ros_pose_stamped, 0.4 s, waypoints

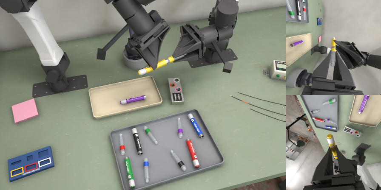R 243 -1 210, 34 50 -80, -87 -15 -47, 14. L 233 74 211, 13 -99 -9, -6 -10 99, 14. Camera 731 -139 714, -61 14 -78, 24 97 -1
right_pose: {position: {x: 0.2428, y: -0.0007, z: 0.2104}, orientation: {x: -0.759, y: 0.568, z: 0.015, w: 0.318}}
right_gripper: {position: 0.0144}
left_pose: {position: {x: 0.2327, y: 0.0741, z: 0.2108}, orientation: {x: 0.737, y: 0.020, z: 0.067, w: 0.672}}
left_gripper: {position: 0.0137}

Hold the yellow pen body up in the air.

right_pose: {position: {x: 0.2428, y: -0.0007, z: 0.2104}, orientation: {x: -0.759, y: 0.568, z: 0.015, w: 0.319}}
right_gripper: {position: 0.0044}
left_pose: {position: {x: 0.2325, y: 0.0739, z: 0.2105}, orientation: {x: 0.738, y: 0.020, z: 0.069, w: 0.671}}
left_gripper: {position: 0.0395}
